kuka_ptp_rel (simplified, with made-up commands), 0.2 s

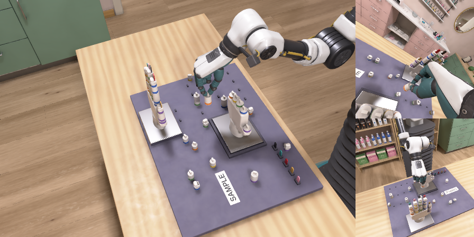R joints 30 6 94 -6 -84 16, 580 -303 1034, 7 -2 -100, 95 -31 7, 0, tips 14 40 124, 16 55 125, 7 44 65, -10 41 58, -21 41 52. Torso joints 451. Base. Camera 952 329 1783, -25 -60 -76, -87 48 -9

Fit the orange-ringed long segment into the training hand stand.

PTP_REL {A1 -4.14, A2 -0.99, A3 11.03, A4 -1.26, A5 -5.83, A6 0.07}
SET_ring({ring_x -1.0, ring_y 0.7, ring_z -1.4})
